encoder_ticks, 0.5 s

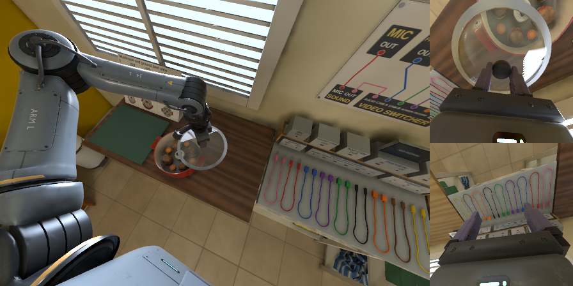R joints -10 135 5 103 -69 41 117, 413 -491 1196, 0 0 -100, 0 100 0, 94. L joints 108 42 -119 114 -70 6 118, 443 221 979, 0 0 -100, 66 75 0, 39. Torso joints 765. Base. Head 29 64. Camera 214 30 1557, 38 21 -90, 48 -88 0
1933,3580,2104,3217,1258,2510,3374,94,3282,2525,698,3340,1252,2116,3387,39,765,0,0,2048,2373,2776

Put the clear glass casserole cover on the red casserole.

1932,3582,2105,3215,1257,2511,3374,94,3338,2730,647,3452,1214,2078,3287,28,764,0,0,2048,2373,2776
